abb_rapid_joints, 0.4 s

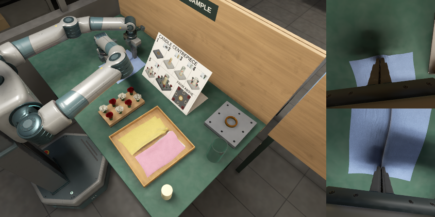R joints 99 3 -109 87 -79 73 -101, 582 85 15, 0 0 -100, 4 -100 0, 2. L joints 88 8 -92 45 -90 87 -141, 789 93 14, 0 -1 -100, 3 -100 1, 2. Torso joints 593. Base. Camera 177 -864 1078, 37 40 -84, 74 -67 1
T_ROB_R: MoveAbsJ [99.4,2.7,-108.6,86.5,-79.1,72.6,-101.4], vmax, fine, tool0;
T_ROB_R: g_MoveTo 2.0;
T_ROB_L: MoveAbsJ [87.9,8.5,-92.0,45.2,-89.5,86.8,-141.2], vmax, fine, tool0;
T_ROB_L: g_MoveTo 2.0;
Set_torso [593.0];
Set_base [0.0,0.0,0.0];

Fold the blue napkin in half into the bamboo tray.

T_ROB_R: MoveAbsJ [102.7,3.3,-105.9,86.8,-76.1,75.9,-102.1], vmax, fine, tool0;
T_ROB_R: g_MoveTo 0.0;
T_ROB_L: MoveAbsJ [91.4,8.4,-91.1,45.1,-88.1,90.5,-141.3], vmax, fine, tool0;
T_ROB_L: g_MoveTo 0.0;
Set_base [0.0,-0.2,0.0];
